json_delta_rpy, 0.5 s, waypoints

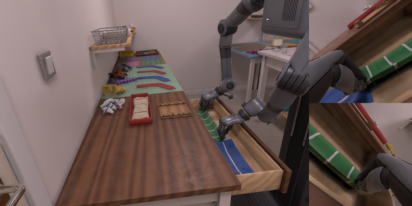R 281 -421 715, 24 -19 -95, 97 3 24, 0, tips 16 39 125, 24 52 125, 6 50 125, -13 48 121. L 276 -102 718, 26 -6 -96, -97 -2 -26, 0, tips 15 -37 124, 24 -50 125, 6 -49 126, -13 -48 121. Base. Camera 632 783 1325, -1 -91 -41, -100 5 -8

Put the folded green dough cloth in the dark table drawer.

{"right": {"position": {"x": -12.8, "y": 0.4, "z": -14.3}, "rotation": {"roll": -0.1, "pitch": -0.5, "yaw": 0.0}, "thumb": {"thumb_x": 4.8, "thumb_y": 34.5, "thumb_z": -15.8}, "index": {"index_x": -1.9, "index_y": -19.4, "index_z": -8.6}, "middle": {"middle_x": 0.0, "middle_y": -9.9, "middle_z": -5.0}, "ring": {"ring_x": -0.4, "ring_y": -0.1, "ring_z": 0.0}}, "left": {"position": {"x": -13.6, "y": -0.1, "z": -15.3}, "rotation": {"roll": -0.2, "pitch": -0.2, "yaw": 0.0}, "thumb": {"thumb_x": 5.6, "thumb_y": -31.8, "thumb_z": -14.4}, "index": {"index_x": -1.9, "index_y": 17.8, "index_z": -8.6}, "middle": {"middle_x": 0.0, "middle_y": 10.6, "middle_z": -5.9}, "ring": {"ring_x": -0.4, "ring_y": 0.1, "ring_z": 0.0}}}
